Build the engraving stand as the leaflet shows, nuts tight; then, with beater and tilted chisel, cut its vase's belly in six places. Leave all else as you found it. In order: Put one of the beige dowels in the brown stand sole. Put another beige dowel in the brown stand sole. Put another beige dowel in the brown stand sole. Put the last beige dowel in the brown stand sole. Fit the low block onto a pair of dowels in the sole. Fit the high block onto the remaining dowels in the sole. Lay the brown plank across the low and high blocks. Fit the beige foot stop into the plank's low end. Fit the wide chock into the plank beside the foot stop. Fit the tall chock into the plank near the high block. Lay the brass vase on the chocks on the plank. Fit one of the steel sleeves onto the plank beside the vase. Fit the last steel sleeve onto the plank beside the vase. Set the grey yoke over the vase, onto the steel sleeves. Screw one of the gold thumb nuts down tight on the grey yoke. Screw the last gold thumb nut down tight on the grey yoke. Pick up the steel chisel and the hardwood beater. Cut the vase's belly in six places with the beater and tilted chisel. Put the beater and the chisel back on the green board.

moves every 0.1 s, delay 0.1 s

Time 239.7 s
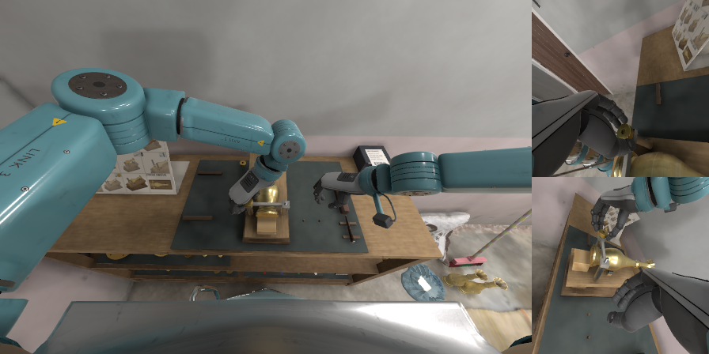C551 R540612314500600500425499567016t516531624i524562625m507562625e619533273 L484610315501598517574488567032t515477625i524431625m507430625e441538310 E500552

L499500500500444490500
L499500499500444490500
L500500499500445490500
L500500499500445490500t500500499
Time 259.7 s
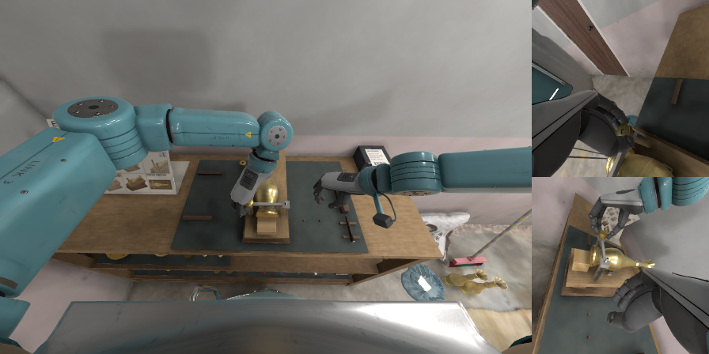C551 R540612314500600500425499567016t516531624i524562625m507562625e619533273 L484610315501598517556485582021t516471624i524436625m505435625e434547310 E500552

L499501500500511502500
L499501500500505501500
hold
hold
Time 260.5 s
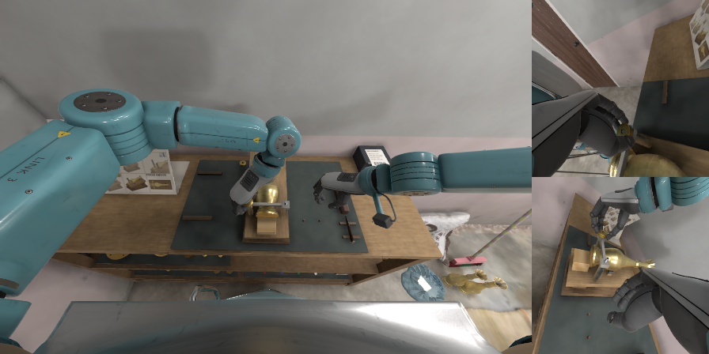C551 R540612314500600500425499567016t516531624i524562625m507562625e619533273 L484611315501599517574488566021t516471624i524436625m505435625e439543310 E500552

hold
hold
L499500500500508502500t495470488
L499500500500515503500e508491500
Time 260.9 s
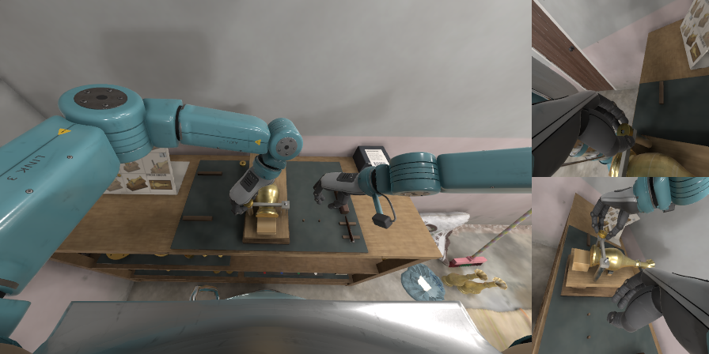C551 R540612314500600500425499567016t516531624i524562625m507562625e619533273 L484611315501599517576488564021t516471624i524436625m505435625e439543311 E500552

L499501500500512502500
hold
hold
L500501499500509502500t494470488m501514494
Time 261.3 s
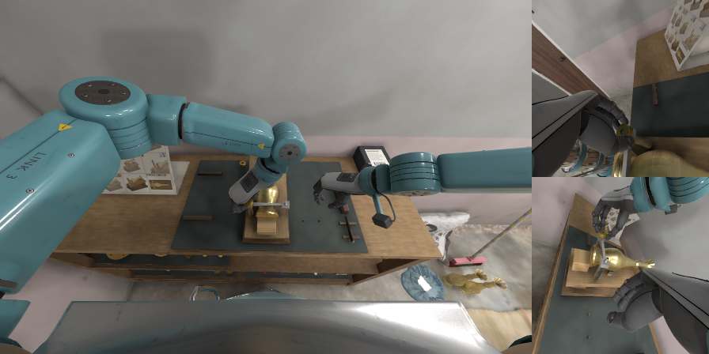C551 R540612314500600500425499567016t516531624i524562625m507562625e619533273 L484611315501599517584490554021t516471624i524437625m505435625e441541310 E500552

L500501499500515503500
L500501498500512502500
hold
hold
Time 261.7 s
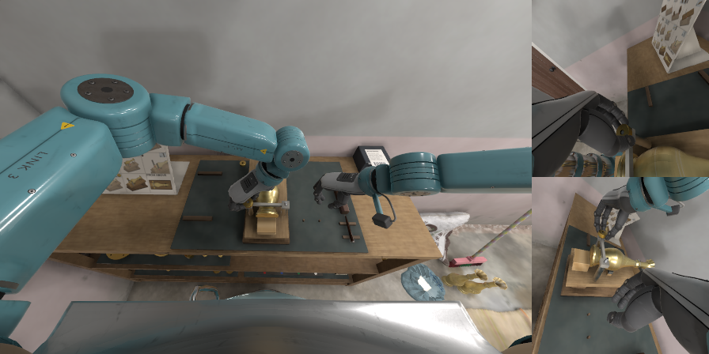C551 R540612314500600500425499567016t516531624i524562625m507562625e619533273 L484611315501598517590492542020t517471624i524438624m506434625e442540310 E500552

L500501498500509502500t492470487
L500501498500516503500
L500501498500512502500
hold
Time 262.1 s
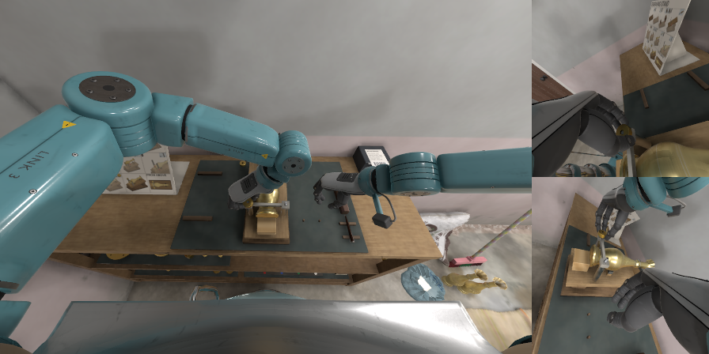C551 R540612314500600500425499567016t516531624i524562625m507562625e619533273 L484611316501598518595494531020t517471624i524439624m506434625e443539310 E500552

L500501497499502501500t491471488i498510497
hold
hold
L501501496500509501500e504493500
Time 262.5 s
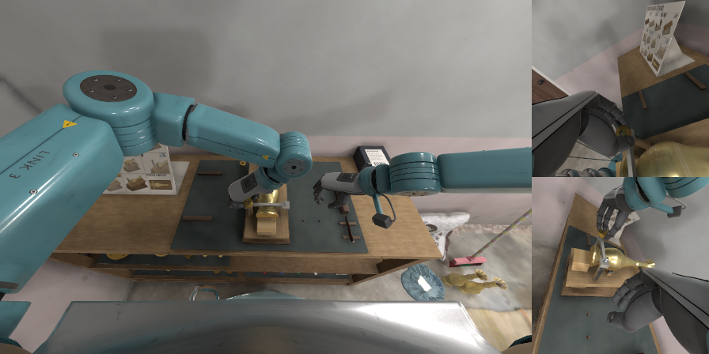C551 R540612314500600500425499567016t516531624i524562625m507562625e619533272 L484611316500598517596494529019t516471624i523439624m507434625e444539310 E500552

L501501496500515502500e508488499
L501501496499512502500e505493499
hold
hold
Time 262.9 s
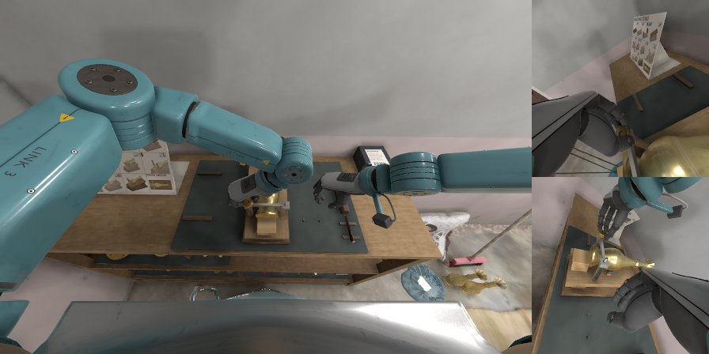C551 R540612314500600500425499567016t516531624i524562625m507562625e619533273 L484611316501598518599496516019t517471624i523440624m507434625e445536310 E500552

Lt490471488i499507497
Lt496479493i499505498m500512496
Lt497493498i500502500m500504499
Lt500501500i500499500m499500500
Lt499502500i500498500m499499500
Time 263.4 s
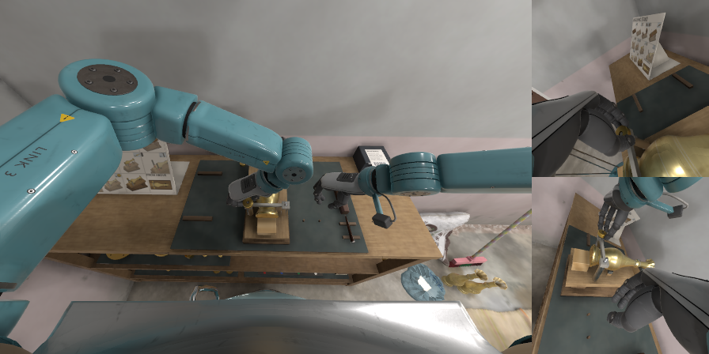C551 R540612314500600500425499567016t516531624i524562625m507562625e619533272 L484610316501598518599497515020t518471624i523440624m507433626e445536310 E500552

Lt498502500i500498500m500498500
Lt498501500i500498500m500498500
Lt498505499i500494500m500495499
Lt498507500i500490501m500495500
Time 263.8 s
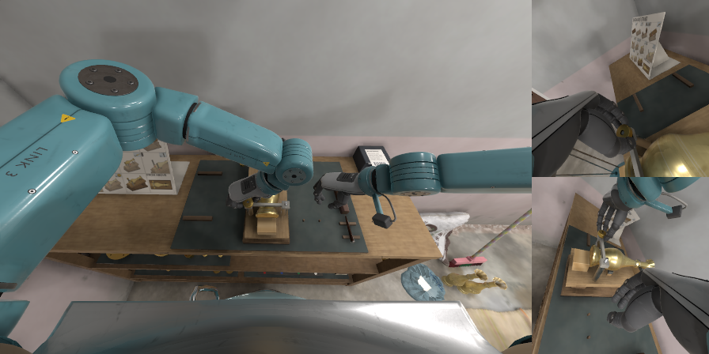C551 R540612314500600500425499567016t516531624i524562625m507562625e619533273 L484611315501599517599497515028t517475624i524435624m506430625e446536310 E500552

Lt498507500i500490501
L500500500t499503500i500495501
Lt499500500
hold
Lt500499500
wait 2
L500492499
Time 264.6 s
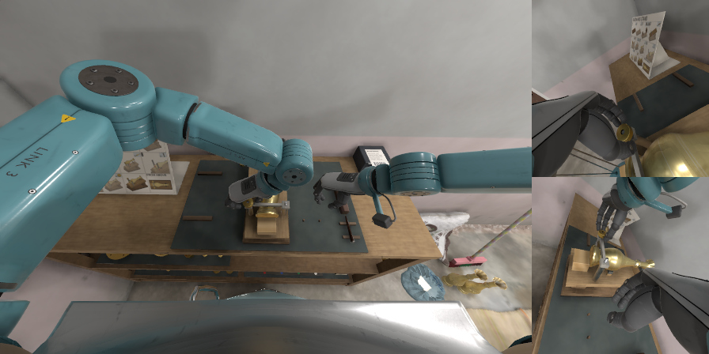C551 R540612314500600500425499567016t516531624i524562625m507562625e619533273 L484611315501599517599497515039t515480624i524427626m507427626e446536310 E500552

L500483497e500483499
L500476497e502472497
L500473498
L500477498
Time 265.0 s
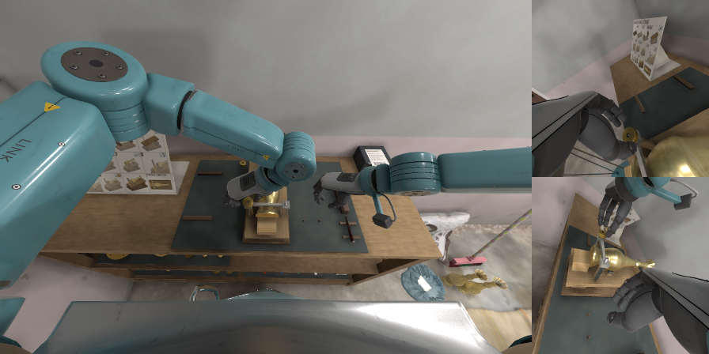C551 R540613314500600500425499567016t516531624i524562625m507562625e619533273 L484604314501598517599496515039t515480624i524427626m507427626e445528309 E500552

L499484499
L500491501
hold
L500500500
